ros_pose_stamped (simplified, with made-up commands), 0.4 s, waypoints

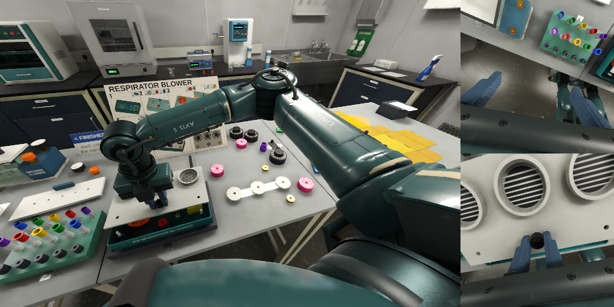R 393 40 99, 0 0 -100, -16 -99 0, 21. L 373 424 265, 0 0 -100, 0 -100 0, 110. Base. Head -26 41. Camera 105 -37 476, 68 -33 -66, -43 -90 0
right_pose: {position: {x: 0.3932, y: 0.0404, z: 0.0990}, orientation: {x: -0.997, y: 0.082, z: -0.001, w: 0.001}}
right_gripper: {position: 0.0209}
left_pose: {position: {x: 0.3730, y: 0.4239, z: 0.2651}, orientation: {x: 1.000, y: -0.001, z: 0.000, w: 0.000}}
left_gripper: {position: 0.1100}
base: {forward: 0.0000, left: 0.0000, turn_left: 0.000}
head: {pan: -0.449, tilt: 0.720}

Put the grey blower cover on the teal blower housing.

right_pose: {position: {x: 0.3627, y: 0.0455, z: 0.0951}, orientation: {x: -0.997, y: 0.081, z: -0.002, w: 0.001}}
right_gripper: {position: 0.0117}
left_pose: {position: {x: 0.3728, y: 0.4239, z: 0.2652}, orientation: {x: 1.000, y: -0.001, z: 0.001, w: 0.000}}
head: {pan: -0.448, tilt: 0.720}
